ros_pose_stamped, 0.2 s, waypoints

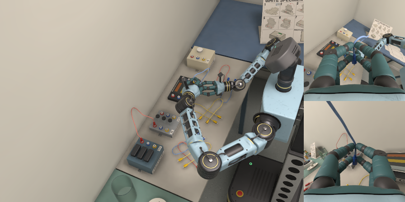R 484 -82 162, 83 54 10, 54 -76 -36, 0, tips 19 -5 132, 19 11 131, -19 12 131, -19 -10 130. L 464 36 350, 17 -93 -32, -89 -29 36, 0, tips 18 7 132, 19 -9 132, -19 -11 130, -19 11 130. Base. Camera -8 1064 1615, 38 -51 -77, -88 -45 -13
right_pose: {position: {x: 0.4841, y: -0.0818, z: 0.1623}, orientation: {x: -0.667, y: -0.067, z: -0.659, w: 0.340}}
right_gripper: {position: 0.0000}
right_thumb: {thumb_x: 0.0186, thumb_y: -0.0051, thumb_z: 0.1317}
right_index: {index_x: 0.0186, index_y: 0.0107, index_z: 0.1312}
right_middle: {middle_x: -0.0186, middle_y: 0.0116, middle_z: 0.1305}
right_ring: {ring_x: -0.0186, ring_y: -0.0095, ring_z: 0.1301}
left_pose: {position: {x: 0.4642, y: 0.0364, z: 0.3496}, orientation: {x: 0.715, y: -0.388, z: 0.365, w: 0.452}}
left_gripper: {position: 0.0000}
left_thumb: {thumb_x: 0.0184, thumb_y: 0.0073, thumb_z: 0.1319}
left_index: {index_x: 0.0186, index_y: -0.0086, index_z: 0.1319}
left_middle: {middle_x: -0.0186, middle_y: -0.0106, middle_z: 0.1304}
left_ring: {ring_x: -0.0186, ring_y: 0.0106, ring_z: 0.1304}
base: {forward: 0.0000, left: 0.0000, turn_left: 0.000}

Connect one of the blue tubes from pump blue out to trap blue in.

right_pose: {position: {x: 0.4900, y: -0.0903, z: 0.1614}, orientation: {x: -0.673, y: -0.089, z: -0.675, w: 0.287}}
right_thumb: {thumb_x: 0.0186, thumb_y: 0.0283, thumb_z: 0.1062}
right_index: {index_x: 0.0186, index_y: -0.0345, index_z: 0.0926}
right_middle: {middle_x: -0.0186, middle_y: -0.0312, middle_z: 0.0947}
right_ring: {ring_x: -0.0186, ring_y: 0.0327, ring_z: 0.0944}
left_pose: {position: {x: 0.4717, y: 0.0484, z: 0.3004}, orientation: {x: 0.711, y: -0.302, z: 0.434, w: 0.464}}
left_thumb: {thumb_x: 0.0183, thumb_y: -0.0259, thumb_z: 0.1077}
left_index: {index_x: 0.0186, index_y: 0.0369, index_z: 0.0911}
left_middle: {middle_x: -0.0186, middle_y: 0.0317, middle_z: 0.0955}
left_ring: {ring_x: -0.0186, ring_y: -0.0311, ring_z: 0.0955}
base: {forward: 0.0000, left: 0.0001, turn_left: 0.000}
